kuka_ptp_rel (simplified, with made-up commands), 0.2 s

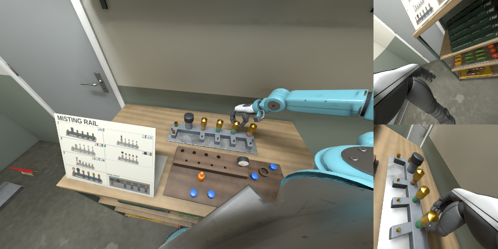R joints 67 99 -87 110 75 -29 16, 387 -498 973, 0 0 -100, 100 5 0, 25, tips 15 26 124, 24 67 125, 6 67 125. L joints -59 35 12 113 22 -15 15, 150 400 754, 0 0 -100, -100 0 0, 96, tips 15 12 123, 21 -106 124, 4 -106 125. Torso joints 374. Base. Head -30 46. Camera 117 -40 1432, 61 -35 -71, -50 -87 0

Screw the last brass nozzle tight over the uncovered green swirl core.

R: PTP_REL {A1 0.98, A2 -0.55, A3 -0.88, A4 4.58, A5 -18.38, A6 -7.47, A7 28.29}
R: GRIP(10.6)
L: PTP_REL {A1 -0.03, A2 -0.01, A3 0.01, A4 0.00, A5 0.00, A6 0.05, A7 0.00}
